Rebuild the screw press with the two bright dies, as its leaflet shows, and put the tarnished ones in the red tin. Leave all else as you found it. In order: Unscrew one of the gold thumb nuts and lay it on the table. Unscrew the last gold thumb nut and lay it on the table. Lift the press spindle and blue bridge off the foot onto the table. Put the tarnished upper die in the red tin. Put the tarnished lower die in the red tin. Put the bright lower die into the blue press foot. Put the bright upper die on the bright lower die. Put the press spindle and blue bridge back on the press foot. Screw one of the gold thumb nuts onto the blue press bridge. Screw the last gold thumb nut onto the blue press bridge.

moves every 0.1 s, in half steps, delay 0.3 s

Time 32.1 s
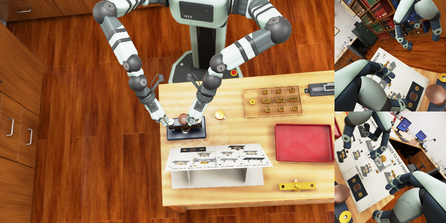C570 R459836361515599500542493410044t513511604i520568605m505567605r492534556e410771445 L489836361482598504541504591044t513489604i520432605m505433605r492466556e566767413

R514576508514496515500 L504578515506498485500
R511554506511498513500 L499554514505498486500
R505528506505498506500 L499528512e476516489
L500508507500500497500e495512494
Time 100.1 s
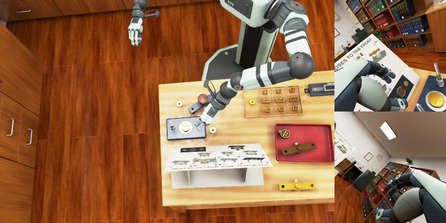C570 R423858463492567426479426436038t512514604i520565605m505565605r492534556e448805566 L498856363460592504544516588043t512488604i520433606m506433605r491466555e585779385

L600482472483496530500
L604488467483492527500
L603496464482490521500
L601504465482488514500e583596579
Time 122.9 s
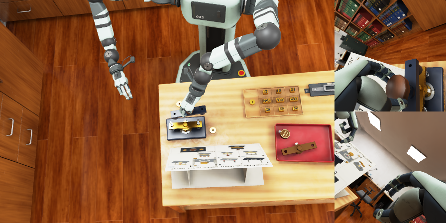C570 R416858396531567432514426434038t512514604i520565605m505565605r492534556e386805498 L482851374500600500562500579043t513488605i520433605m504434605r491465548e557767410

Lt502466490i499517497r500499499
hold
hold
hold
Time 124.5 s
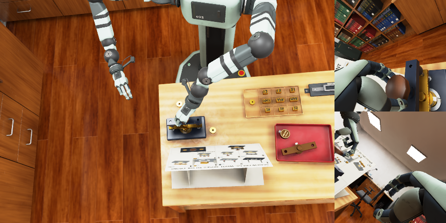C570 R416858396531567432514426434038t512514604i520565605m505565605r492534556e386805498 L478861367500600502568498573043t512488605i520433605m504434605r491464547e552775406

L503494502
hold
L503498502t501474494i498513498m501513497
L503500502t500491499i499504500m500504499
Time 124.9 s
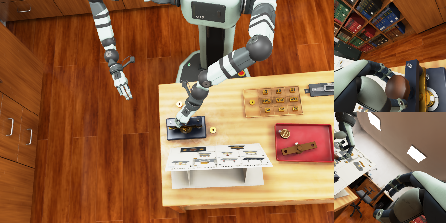C570 R416858396531567432514426434038t512514604i520565605m505565605r492534556e386805498 L478865367500600502568499573043t512488605i520433605m504434605r491464547e551778405

L503502502t500501500i500499500m499500500
L503500502m499499500
L503498502i500499500m500499500
Lt500499500i500499500
Lt500502500i500497500m500497500
Lt500507500i500494500m500494500r500501502
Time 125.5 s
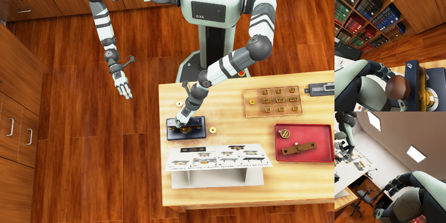C570 R416858396531567432514426434038t512514604i520565605m505565605r492534556e386805497 L477865367500600502568499573047t512491605i520431606m504432605r491464547e551778404

Lt501510500i500491500m501491500r500502505
Lt501506500r500502506
R503500502 L503494502t501497500i500502500m501503500r500501507
R516516502 L504480501500498503500t500491500i500508500m500509500e510498500
R532536501503502500500 L510466500500498507500t500489500i500511500m500512500e523492499
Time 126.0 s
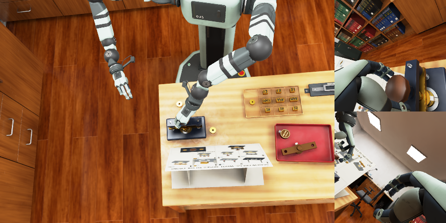C570 R416858396531567432514426434038t512514604i520565605m505565605r492534556e386805497 L478865367500600502568499573062t512499605i520424606m505425606r491465550e551778405

R548554496510502500500 L526470495498494513500t500491500i500509500m500505500e542494496
R564564490516500502500 L546484489499490519500t500497500i500504500m500504500
R578566485520496503500 L563506485497482520500t500497500i500503500
R585560486523492502500 L576526481497476518500t500494499i499504499m500505499r500500499
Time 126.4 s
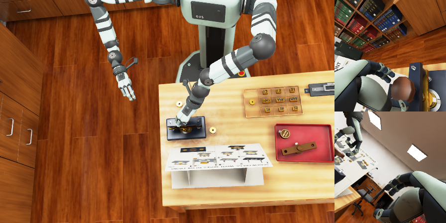C570 R420864396531568433513427432038t512514604i520565605m505565605r492534556e386805492 L478860367496600502567502574046t513490605i520431606m505433606r491466555e554777405

R588552498525488506500 L577550487501470513500t499500500i500501500m500501500r500501500
R592544510529484511500 L572568491504466505500t500497500i500501500m500501500
R592540520538482523500 L560578497504462495500t500501500i500499500m500498500
R589538524545484533500 L550586502507460488500
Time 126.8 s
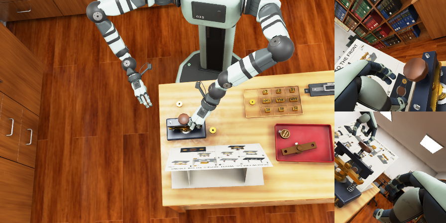C570 R437879393532578447518440422038t512514604i520565605m505565605r492534556e390807474 L492864363482598498554511584036t513485604i520437605m505437605r491466555e569779403

R585538520546486539500e572438402 L541590505507458483500t500501500i500499500e450552483
R580538517544488538500 L535588506507460480500
R566534511535490531500 L528572509505468484500
R550526507525494523500 L519550511502476487500
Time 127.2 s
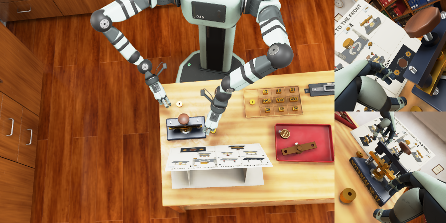C570 R457889398520595476537470412038t512514604i520565605m505565605r492534556e398799457 L505882362488599498527506596037t513485604i520436605m505435605r491467556e570787400

R528514506512498514500 L508524509502486491500
hold
L499498504
hold
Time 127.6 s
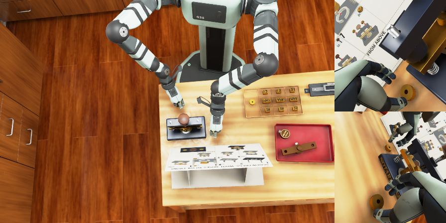C570 R470896400501600499546499411038t512514604i520565605m505565605r492534556e418790438 L511896364499600500506500600038t513486605i520435605m505435605r491467556e559797398

hold
hold
L500500500
R502500501 L500502500
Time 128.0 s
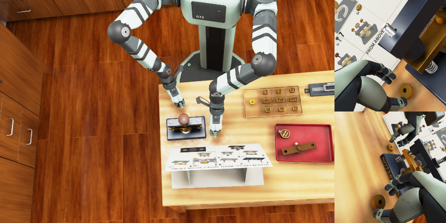C570 R470896401500600500546500411038t512514604i520565605m505565605r492534556e420790437 L510896364500600500505500600038t513486605i520435605m505435605r491467556e557798398

hold
hold
hold
R499508494 L499510504
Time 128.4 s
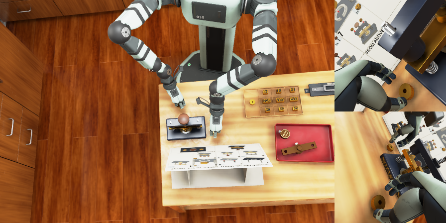C570 R470897400500600500546500411038t512514604i520565605m505565605r492534556e420790437 L510897364500600500505500600038t513486605i520435605m505435605r491467556e557799398

R496520489501500498500 L498522506
R496524492 L498526503502500501500
R498524499t500503500i500499500m500498500 L499524502t500498500i500502500m500502500
R502516501t500506500i500495500m500495500 L502516501t500495500i500505500m500505500
R502508504 L503508502t500495500i500505500
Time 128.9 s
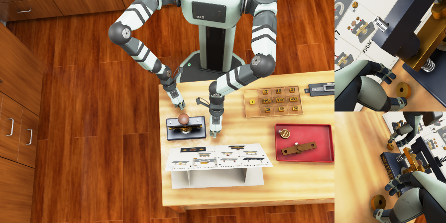C570 R470899399500600500546500411038t512514604i520565605m505565605r492534556e420792436 L510900364500600500505500600038t513486605i520435605m505435605r491467556e556800398

Rt500505500i500495500m500495500 L502502504t500495500i500505500m500505500
Rt500499500i500495500m500495500 Lt500501500i500505500m500505500
Ri500496500m500495500 Lt500499500i500501500m500501500
Rt500503500i500499500m500499500r500500499 Lt500494499i500503499m500502499r500499499
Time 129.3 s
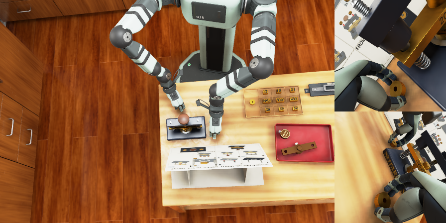C570 R470903398501600500546500411031t512518604i520561605m505561605r492534556e420795435 L510904364500600501505499600031t513482605i520439605m505439605r491467556e555803398

Rt501510498i499498499m500498498r500500498 Lt501488498i499505499m500504499r500500498
Rt501515497i499496499m500496498r500500497 Lt501485496i499507498m500506498r500500497
Ri499495499m500494498 Li499507498
Rt501513497i499493499m500492498r500500498 Lt501487497i499509498m500506498r500500498
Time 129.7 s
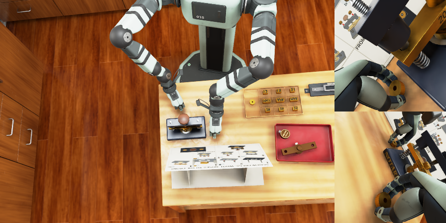C570 R470903399501600500546500411026t512518605i520557605m505556605r492534556e420795435 L510904364500600501505499600026t513481605i520443605m505442605r491467555e555803398

Rr500500498 L500496503t501492499i499507499m500504499r500500498
Ri499493498r500500498 Lr500500498
Rr500500498 Lt501491498i499506499r500500498
Lr500499498
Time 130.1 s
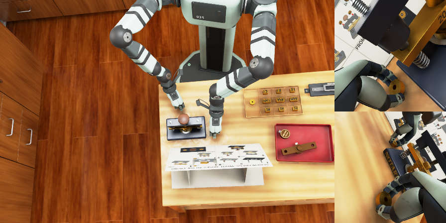C570 R470903399501600500546500411023t513522604i520557605m505557605r492534553e420795435 L510904364500600501505499600022t513478604i520443605m505443605r491466552e555803398

Rr500500498
Lr500499498
R500486500 L500488503
R498466499500504500500t500513497r500501498 L500470503499504502500
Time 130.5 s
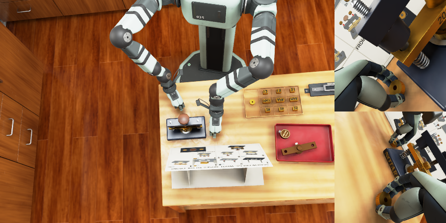C570 R470903399501600500546500411022t513521604i520556605m505556605r492534550e420795435 L510904364500600501505499600023t513479605i520443606m505444605r491466550e555803398

R493442490499508502500 L504446505499514502500r500499499
R485424477499510502500 L507424510498524499500t501489497i499506498
R477414463500510500500 L508410513498530499500t501488497i499507498m500505498r500499499e552434511
R472414454500510500500r500501499 L501400516500530500500t501487497i499508498e553432516
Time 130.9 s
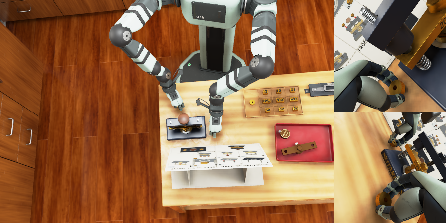C570 R469900398501600500545500410022t513521604i520556605m505556605r492534549e420792436 L510901364499600500506500600023t513479605i520443606m505444605r491465548e556801398

R472418444 L488402516500526500500t501486497m500506498e533436519
R473422435502502501500 L471412513500520500500t501486496e509446519
R479432430 L454430508501514498500e484462515
R489444427500494500500 L444448506501508498500
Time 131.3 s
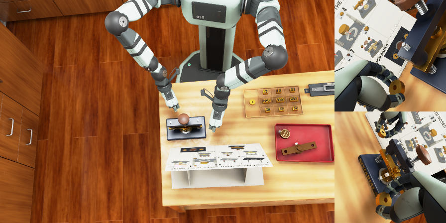C570 R464882390500600500538500407022t512521604i520556605m505556605r492535547e420778442 L511882367500600500527500596022t513479604i520443605m505444605r491464547e567786401

R501460434498488499500 L442468504500504500500
R516472447497486500500 L448486504
R519486467499490502500 L462500504
hold
